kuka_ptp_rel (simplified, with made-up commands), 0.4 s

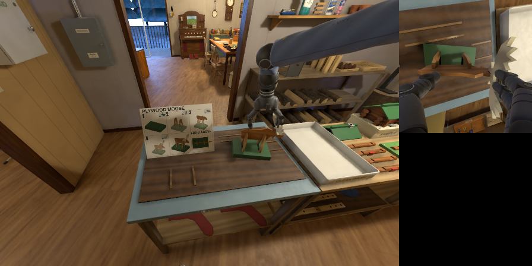R joints 122 26 -131 98 -72 21 -118, 803 -237 220, 0 -20 -98, 4 -98 19, 118, tips 0 -67 177, 15 74 178, -15 74 178. Torso joints 725. Base. Head 9 41. Camera 136 10 699, 75 12 -65, 16 -99 0

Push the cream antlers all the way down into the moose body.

PTP_REL {A1 -0.41, A2 1.38, A3 0.55, A4 -0.03, A5 1.15, A6 0.66, A7 -0.63}
GRIP(125.6)
SET_thumb({thumb_x 0.0, thumb_y -16.7, thumb_z -1.9})
SET_index({index_x 0.0, index_y 7.1, index_z -1.2})
SET_middle({middle_x 0.0, middle_y 6.5, middle_z -1.1})
